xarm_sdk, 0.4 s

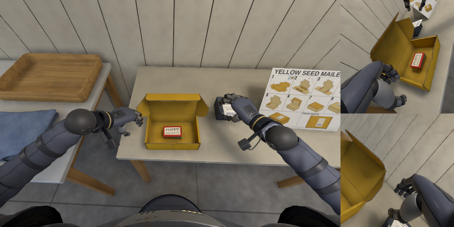R 481 -219 209, 52 24 -82, 74 34 58, 41, tips 15 19 125, 21 75 126, 4 75 125, -12 76 122, -27 78 109. L 417 148 170, 8 -6 -100, -74 66 -10, 41, tips 15 -19 125, 21 -75 125, 4 -75 126, -12 -76 121, -27 -78 109. Base. Head 0 55. Camera 122 1 698, 57 0 -82, 0 -100 0
right.set_servo_cartesian([480.7, -218.5, 208.7, 144.9, -0.1, 114.5])
right.set_gripper_position(365)
right.move_thumb(15.3, 18.8, 124.6)
right.move_index(21.0, 74.8, 125.5)
right.move_middle(4.2, 75.3, 125.0)
right.move_ring(-12.4, 75.9, 121.7)
right.move_little(-27.4, 77.7, 109.2)
left.set_servo_cartesian([417.0, 148.4, 170.3, -174.3, 0.5, -131.7])
left.set_gripper_position(367)
left.move_thumb(15.3, -18.5, 124.5)
left.move_index(20.9, -74.8, 125.2)
left.move_middle(4.3, -75.2, 125.5)
left.move_ring(-12.3, -75.8, 121.5)
left.move_little(-27.3, -77.7, 109.2)
base.move(0.0, 0.0, 0.0)
head.move(0.0, 55.0)

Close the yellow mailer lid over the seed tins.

right.set_servo_cartesian([481.0, -219.0, 208.3, 145.0, -0.1, 114.5])
right.set_gripper_position(362)
right.move_thumb(15.4, 18.9, 124.6)
right.move_index(21.0, 74.9, 125.6)
right.move_middle(4.2, 75.5, 124.8)
right.move_ring(-12.4, 75.5, 121.7)
right.move_little(-27.3, 77.6, 109.1)
left.set_servo_cartesian([476.2, 184.6, 215.4, -150.3, 0.2, -118.4])
left.set_gripper_position(371)
left.move_thumb(15.4, -18.2, 124.6)
left.move_index(21.1, -75.0, 125.3)
left.move_middle(4.3, -75.2, 125.2)
left.move_ring(-12.3, -75.7, 121.4)
left.move_little(-27.3, -77.5, 109.2)
